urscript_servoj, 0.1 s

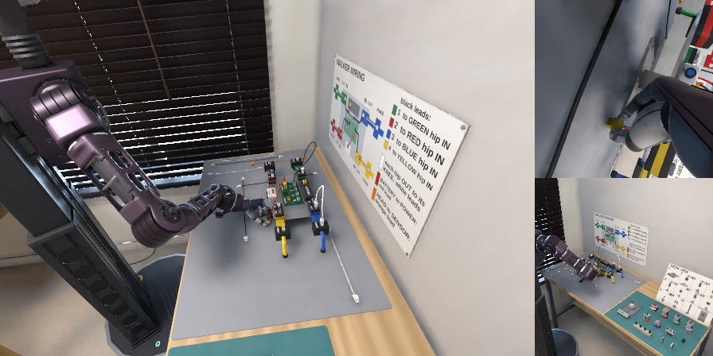R joints 12 47 -54 96 -24 -66 29, 439 -336 18, 19 -80 -57, 94 31 -12, 2, tips 13 29 104, 13 51 105, 5 37 56, -8 34 51, -17 33 46. Torso joints 714. Base. Camera 133 -836 646, 43 67 -60, 81 -59 -8
servoj([0.2047, 0.8218, -0.9342, 1.6730, -0.4255, -1.1446, 0.5088])
rq_move(248)
set_thumb([0.013, 0.029, 0.104])
set_index([0.013, 0.051, 0.105])
set_middle([0.005, 0.037, 0.056])
set_ring([-0.008, 0.034, 0.051])
set_little([-0.017, 0.033, 0.046])
set_torso([0.714])
set_base([0.000, 0.000, 0.0000])

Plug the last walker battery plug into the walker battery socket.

servoj([0.2056, 0.8370, -0.9370, 1.6965, -0.4182, -1.1509, 0.5094])
rq_move(255)
set_thumb([0.015, 0.049, 0.095])
set_index([0.017, 0.030, 0.096])
set_middle([0.005, 0.037, 0.055])
set_ring([-0.008, 0.034, 0.050])
set_little([-0.017, 0.033, 0.045])
